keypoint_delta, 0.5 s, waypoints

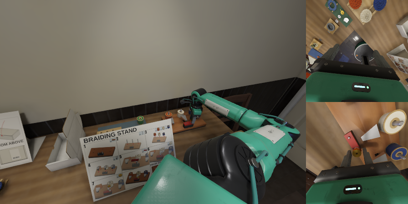R 281 592 623, -1 100 0, 2 0 100, 36. L -658 306 -16, 0 100 0, 60 0 80, 110. Base. Head -53 35. Camera 682, 0 58 82, 100 0 0

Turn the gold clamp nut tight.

R500500500550500526452499473 L500500500 B500500500 E500500
